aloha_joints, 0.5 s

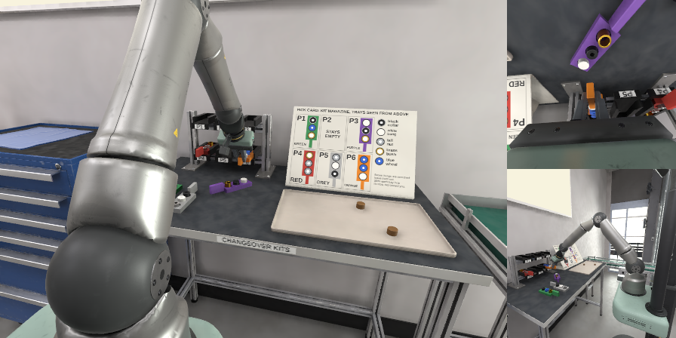R joints -7 33 -3 96 -6 16 11, 708 52 99, 57 0 -82, 0 100 0, 11. Torso joints 482. Base. Camera -149 -199 385, 91 22 -35, 24 -97 1
[-0.129, 0.580, -0.046, 1.676, -0.101, 0.277, 0.184, 0.10, 0.482, 0.000, 0.000, 0.000]

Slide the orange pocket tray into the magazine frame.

[-0.103, 0.695, -0.023, 1.470, -0.092, 0.368, 0.162, 0.00, 0.482, 0.000, 0.000, 0.000]
